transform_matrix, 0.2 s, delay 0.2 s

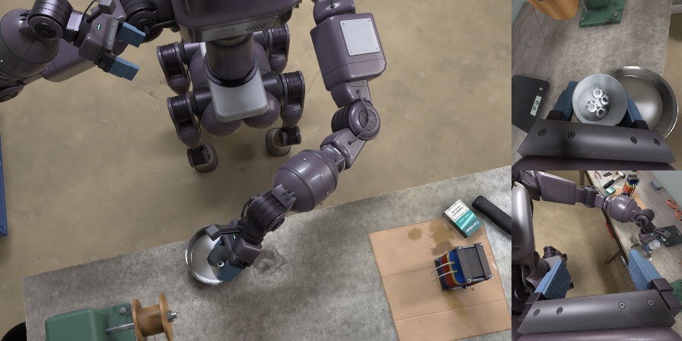R 385 -257 383, 34 77 -54, 93 -21 29, 94. L 805 -173 105, 40 -69 -60, -88 -11 -46, 59. Camera 1044 -153 1338, -34 8 -94, 23 97 0
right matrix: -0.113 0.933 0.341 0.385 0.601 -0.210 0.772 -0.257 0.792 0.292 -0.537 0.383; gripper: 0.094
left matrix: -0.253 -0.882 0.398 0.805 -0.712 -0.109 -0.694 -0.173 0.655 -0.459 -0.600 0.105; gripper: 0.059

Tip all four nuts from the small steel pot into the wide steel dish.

right matrix: -0.113 0.933 0.341 0.386 0.600 -0.210 0.772 -0.257 0.792 0.292 -0.537 0.383
left matrix: -0.304 -0.866 0.398 0.804 -0.713 -0.070 -0.697 -0.182 0.631 -0.496 -0.596 0.104; gripper: 0.045
